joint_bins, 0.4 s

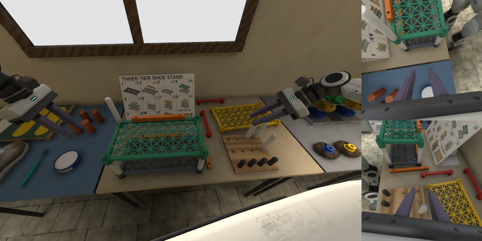R joints 53 90 -65 86 132 -68 -81, 431 -445 182, 28 58 -76, 90 -43 0, 40. L joints 72 46 -53 74 86 -106 -76, 529 303 219, -5 -26 -96, -98 20 0, 38. Torso joints 395. Base. Head -15 47. Camera 147 -21 584, 66 -18 -73, -26 -97 0

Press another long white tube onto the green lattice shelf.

125 122 127 107 132 121 112 79 128 128 128 128 128 128 128 75 128 128 128 128 128 128
